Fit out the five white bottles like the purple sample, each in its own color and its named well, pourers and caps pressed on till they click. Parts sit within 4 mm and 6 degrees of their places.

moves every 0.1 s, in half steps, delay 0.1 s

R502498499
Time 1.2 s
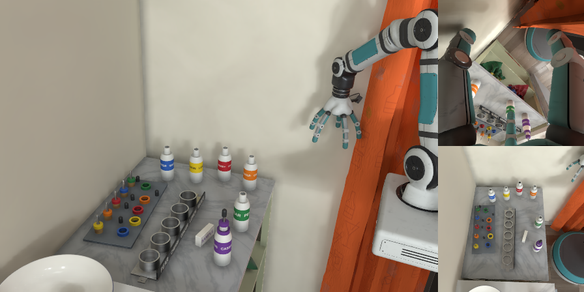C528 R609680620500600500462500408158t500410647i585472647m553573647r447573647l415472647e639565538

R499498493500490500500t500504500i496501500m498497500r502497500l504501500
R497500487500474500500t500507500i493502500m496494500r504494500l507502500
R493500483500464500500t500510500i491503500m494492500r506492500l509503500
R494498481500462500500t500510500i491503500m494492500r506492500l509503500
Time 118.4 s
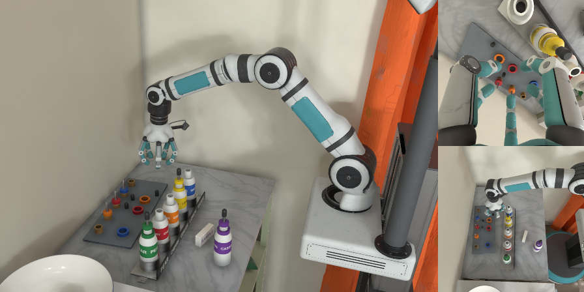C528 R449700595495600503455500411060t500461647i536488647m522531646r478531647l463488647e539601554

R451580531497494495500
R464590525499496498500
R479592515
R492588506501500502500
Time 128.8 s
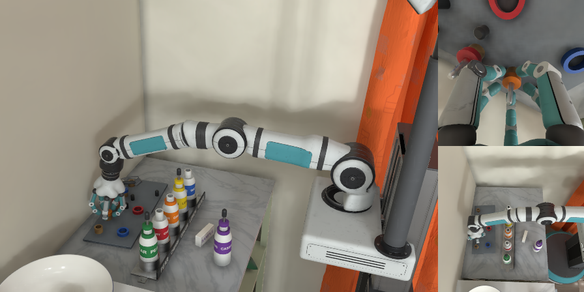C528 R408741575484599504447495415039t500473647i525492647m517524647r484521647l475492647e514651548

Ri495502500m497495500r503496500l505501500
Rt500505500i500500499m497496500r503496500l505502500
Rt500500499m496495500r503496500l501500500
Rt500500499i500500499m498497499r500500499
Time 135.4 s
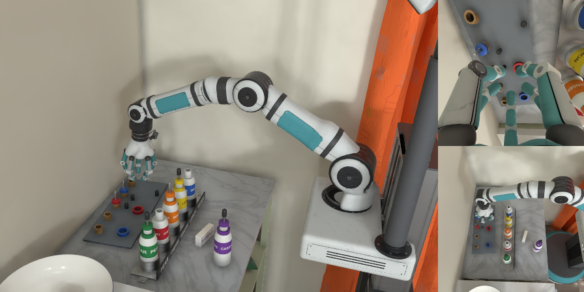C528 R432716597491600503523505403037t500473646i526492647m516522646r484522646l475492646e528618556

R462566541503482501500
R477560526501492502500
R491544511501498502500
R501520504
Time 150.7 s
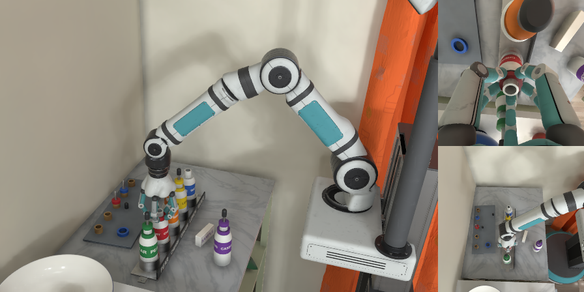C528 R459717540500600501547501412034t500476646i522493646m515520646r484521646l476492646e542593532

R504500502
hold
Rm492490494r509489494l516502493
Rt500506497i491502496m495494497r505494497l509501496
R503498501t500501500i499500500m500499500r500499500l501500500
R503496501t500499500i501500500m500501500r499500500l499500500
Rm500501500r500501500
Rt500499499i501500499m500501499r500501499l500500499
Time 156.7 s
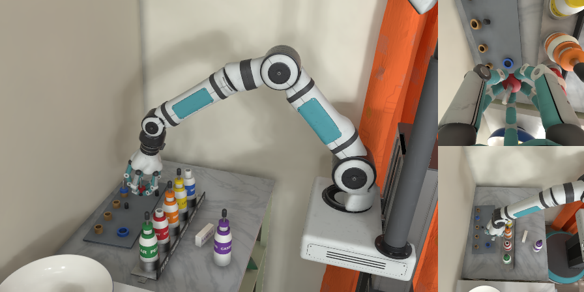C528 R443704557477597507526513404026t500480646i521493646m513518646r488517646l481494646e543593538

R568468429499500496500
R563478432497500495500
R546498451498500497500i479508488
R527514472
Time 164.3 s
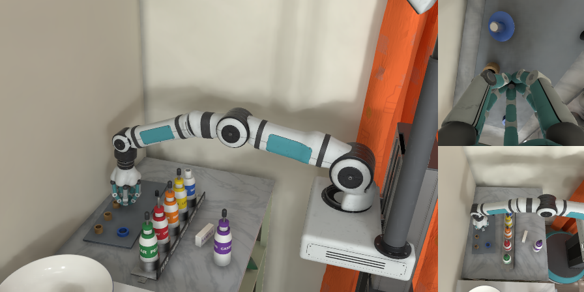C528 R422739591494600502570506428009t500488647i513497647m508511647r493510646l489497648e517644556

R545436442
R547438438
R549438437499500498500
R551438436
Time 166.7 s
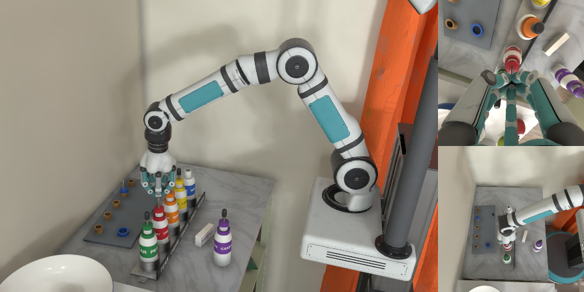C528 R459696540497600502570503428009t500488646i513497647m507511647r493511646l489497647e551586531

R501512502
R501514502
R503516501m488485488r507491494
R504518502
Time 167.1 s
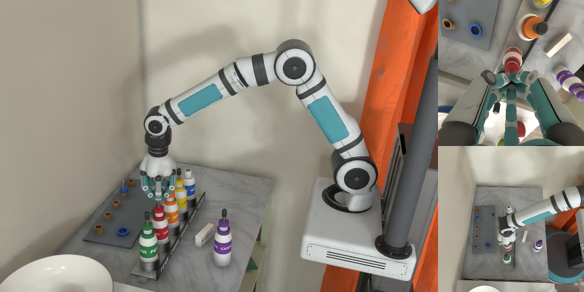C528 R459699540497600502570504428009t500488646i513497647m507511647r493511646l489497647e550587531

R504516502
R503512501
R503516501
Ri484504491m487486489l520507487
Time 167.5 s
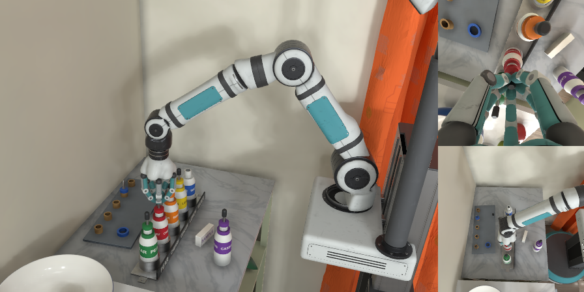C528 R459701540497600502570504428009t500489646i512497646m507511647r493511646l489497647e549588531

hold
Rm490486490r508488491l518505489
hold
Rt500507496i489503494m493490494r506492495l513503493
R504508502t500502499i496501498m498497498r502498499l504502498
R504506502t500500499i500500499m500501500r500501500l500501500
R503504501t500499500i501500500r500501500l499500500
R503500501m500501500r499501500
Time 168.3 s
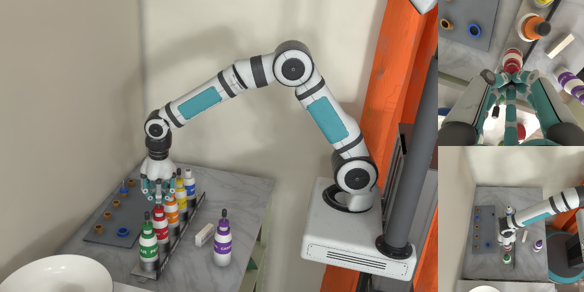C528 R459701540497600502570504428011t500487646i514497646m508512647r492511646l488497648e549588531

Rt500499500i501500500l499500500
R504488502t500497500i503499500m501503500r498503500l497499500
R504466502t500492500i507497500m504506499r496506500l491497499
R498448504498504501500t500490500i509496500m506508499r494509500l489496498
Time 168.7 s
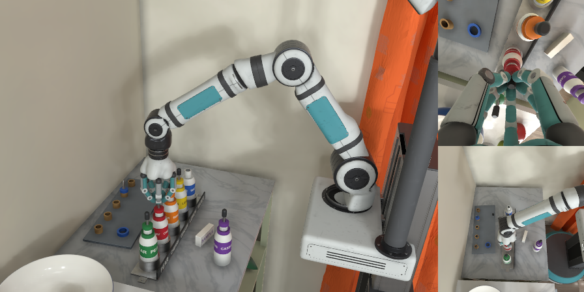C528 R459700540497600502570503428016t500485646i516496647m509514647r491513646l485496648e549588531

R476452511498514501500t500489500i510496500m507509500r493510501l489496499
R456466521499526498500t500489500i511496500m507509501r492510501l489496500
R448490526499534498500t500489500i511496500m507509500r492510500l489496500
R448508526499536498500t500488500i511496500m507509500r493510500l489496500
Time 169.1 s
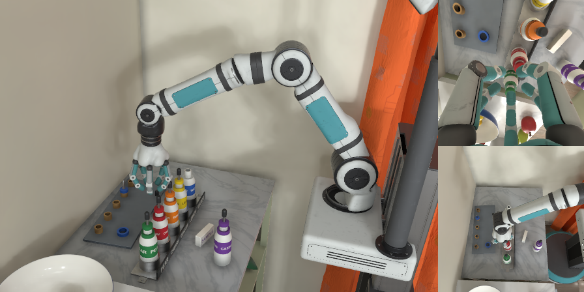C528 R452691543497600502559503419042t500471646i527492646m517524647r483524647l473492646e548588532

R449516525499536498500r495507500l492497500
R447522525497536499500r498503500
R447528525497538499500
R447534525500538500500
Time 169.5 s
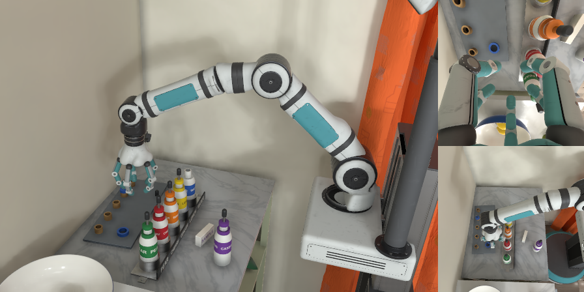C528 R439696549499600500534501406061t500461646i536488646m522531647r477532646l464488646e537598535

R447548525500536500500
R451564524498532501500
R462584519498520501500
R477596513500508500500
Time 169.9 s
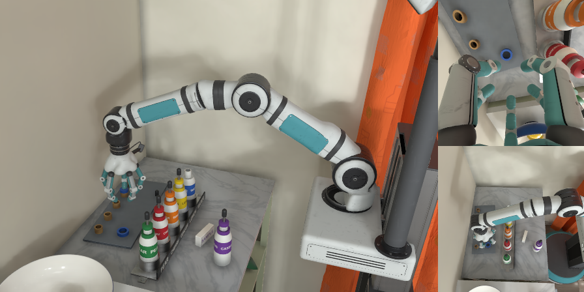C528 R428708554500600500509500400061t500461646i537488646m522532647r477531646l463488646e525613538

R492600506
R499594503
R503572501499500503500
R503548501
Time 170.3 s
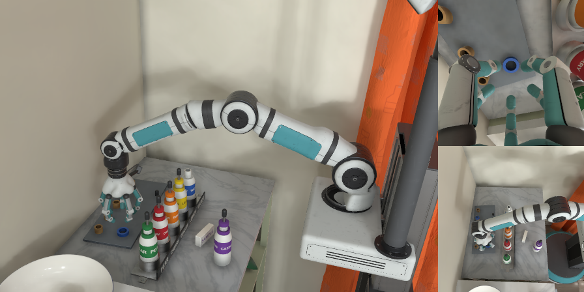C528 R425730555501600500507500400061t500461646i537488646m522532647r477531646l463488646e519627540

R503522501
hold
hold
hold
R503516501t500502500i498500500m499498500r501499500l501500500
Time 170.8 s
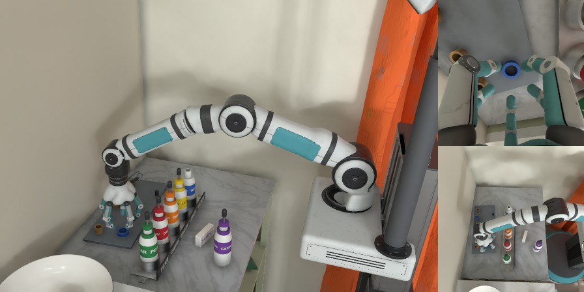C528 R425734554500600500507500400061t500461646i537488646m522532647r477531646l463488646e517629540

R503534501t500505500i496501500m498496500r503496500l504501500
R503542501i496501500
R504538502t500504500i496502500m497496500r503496500l504501500
R504530502t500504500i496502500m497496500r503496500l504501500
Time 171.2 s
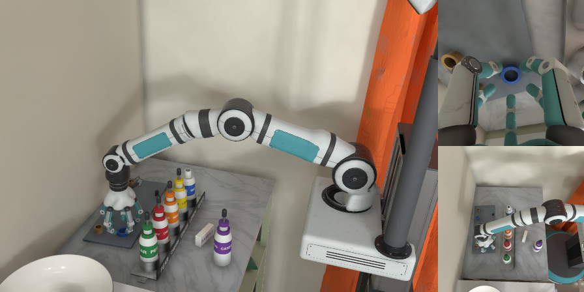C528 R425740554500600500507500400054t500465646i534489646m521529647r479529646l466489646e516633540

R503518501t500504500i496501500m497496500r503496500l504501500
R503506501t500504500i496501500m497496500r503496500l504501500
Rt500504500i496501500m497496500r503496500l504502500
Rt500504500i496501500m497496500r503496500l504502500
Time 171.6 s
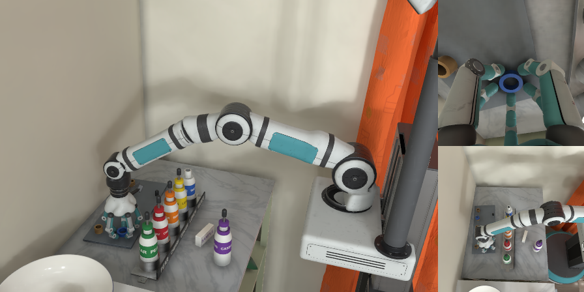C528 R425745554500600500507500400044t500470646i529490646m518524647r482524646l470490646e515636540

Rt500504500i496501500m497496500r503496500l504502500
Rt500504500i496501500m497496500r503496500l504501500
Rt500499500i495502500m500499500r500499500l504501500
Rt500502499i497501499m498497499r502497499l503501499
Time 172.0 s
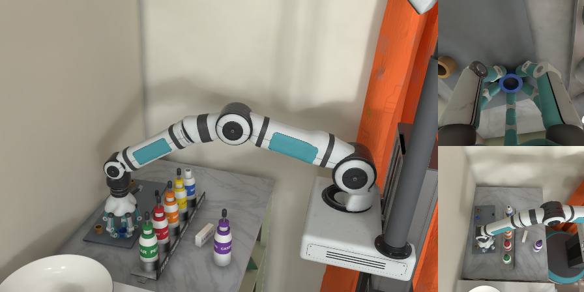C528 R426745554500600500507500400036t500474647i526491647m515521647r485521647l474492647e515636540

Rt500507497i492503496m494492496r506492496l508502496
Rt500511496i486504493m491487493r509488493l514504493
Rt500511495i485505492m490487492r510487492l515505493
R503494501m491487492
R503474501
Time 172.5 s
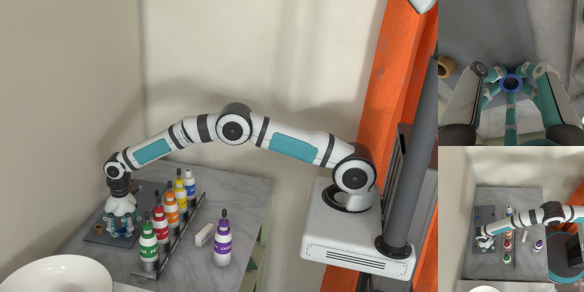C528 R426745554500600500507500400033t500475646i524492646m514520647r486520646l476492646e515636540

R501446502
R501418502
R505402504
R511394509
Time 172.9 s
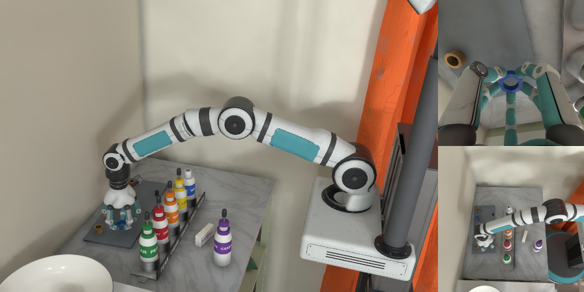C528 R425735554500600500507500400033t500475646i524492646m514520646r486520646l476492646e517630540

R522396518
R538408534
R551422550
R564438561
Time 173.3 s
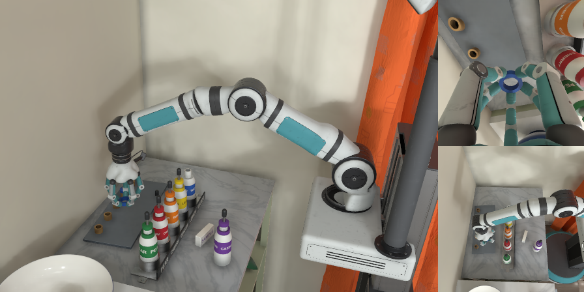C528 R430713558500600500507500400033t500475646i524492646m514520646r486520646l476492646e525615541

R573452566
R575460570
R575462570i487506493r509487492
R575462570
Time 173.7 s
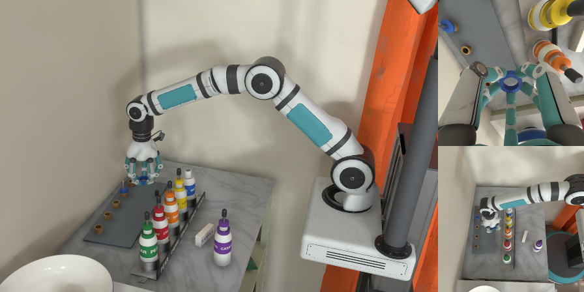C528 R444702572499600500507500400033t500475646i524492646m514520646r486520646l476492646e536602545

R575462570
R575464570
R575466570
R576480571
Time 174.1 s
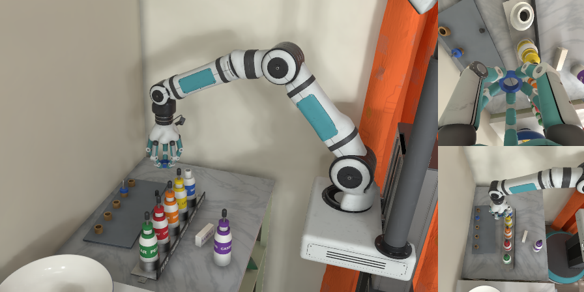C528 R461694588500600500507500400033t500475646i524492646m514520646r486520646l476492646e547593550

R574500568
R557538551
R536568531
R516570513
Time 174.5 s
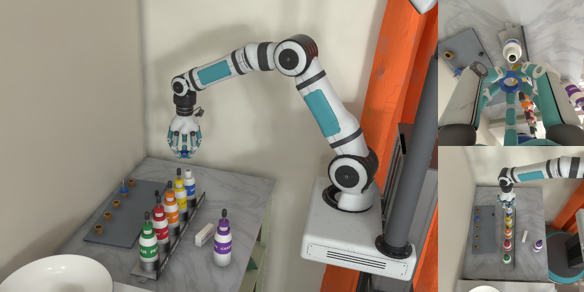C528 R475695602500600499507499400033t500475646i524492646m514520646r486519646l476492646e554589554

R505550504
R503524501
hold
hold
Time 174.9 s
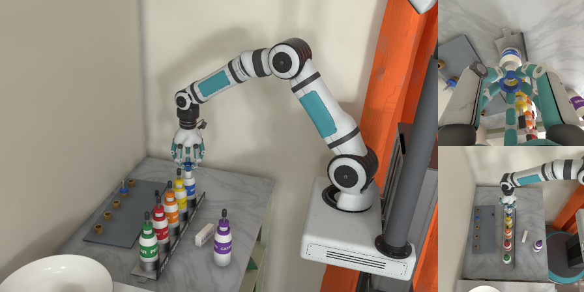C528 R477707604500600499507499400033t500475646i524492646m514520646r486519646l476492646e552592557

hold
R502498499i487505494m493487493l514505493
hold
R502498499
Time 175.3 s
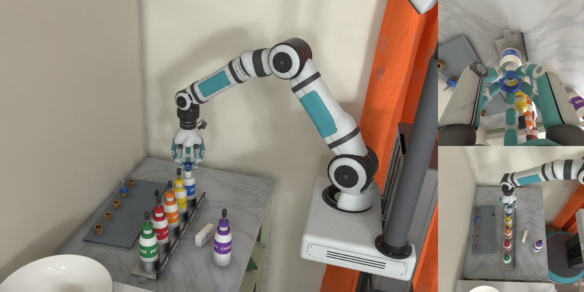C528 R477707604500600500507500400033t500475646i524492646m514520646r486519646l476492646e552592557

R501498497
hold
hold
hold
R503502501
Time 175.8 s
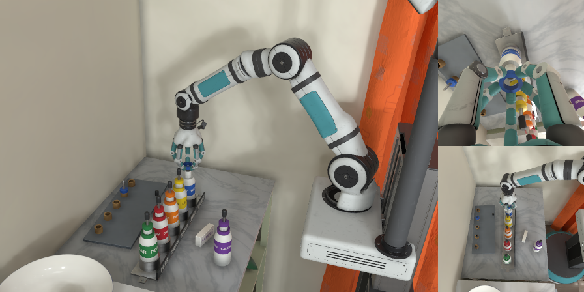C528 R477707603500600500507500400033t500475646i524492646m515520646r486519646l476492646e552592557

R503506501
R504508502502500499500
R503510501
R502510499501500502500
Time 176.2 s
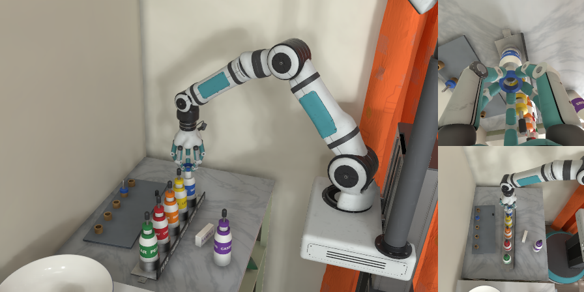C528 R477709604501600500507500400033t500475646i524492646m515520646r486519646l476492646e551593557

R503508501
R503508501
R503510501
R502510499
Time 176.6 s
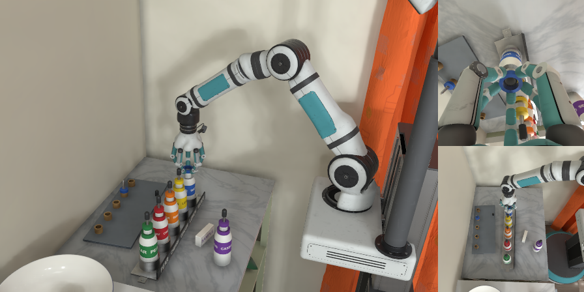C528 R477711604500600501507501400033t500475646i524492646m515520646r486519646l476492646e550593557

R502508499
R503508501
R503510501
R503510501
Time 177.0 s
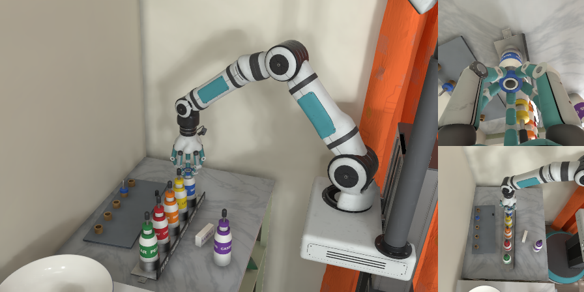C528 R477713604500600501507501400033t500475646i524492646m515520646r486519646l476492646e550594558

R502510499
R502508499t500511495i488506494r508487493l513504494
R502508499
R503508501
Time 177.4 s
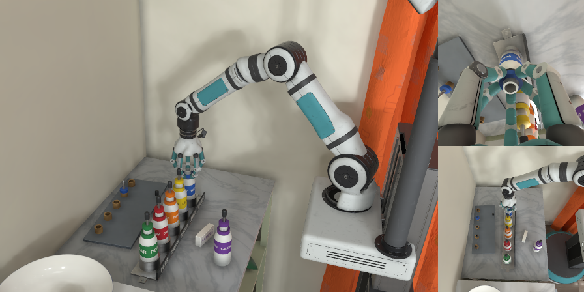C528 R477716603500600501507501400033t500475646i524492646m515520646r486519646l476492646e549595558

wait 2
Rr508488493
Rt500505497i494503497m496494497r504494497l506502497
Rt500499500i500500501m500500501r500500501l500500501
R502496499i501500500m500501500r500501500l499500500
Rm501500500
